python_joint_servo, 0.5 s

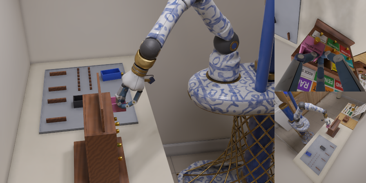R joints -24 31 20 92 -41 46 -25, 555 302 1027, 44 -3 -90, 0 100 -3, 0, tips 0 -10 146, 5 5 146, -6 5 145. Torso joints 557. Base. Camera 634 1663 1871, -9 -86 -50, -99 12 -3
arm.servo_j([-0.419, 0.544, 0.357, 1.601, -0.713, 0.805, -0.428])
arm.gripper.move(0.000)
arm.move_thumb(0.000, -0.010, 0.146)
arm.move_index(0.005, 0.005, 0.146)
arm.move_middle(-0.006, 0.005, 0.145)
torso.move(0.557)
base.move(0.000, 0.000, 0.000)

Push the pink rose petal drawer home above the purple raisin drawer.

arm.servo_j([-0.414, 0.557, 0.355, 1.582, -0.713, 0.806, -0.441])
arm.gripper.move(0.008)
arm.move_thumb(0.000, -0.015, 0.146)
arm.move_index(0.010, 0.008, 0.146)
arm.move_middle(-0.011, 0.007, 0.145)
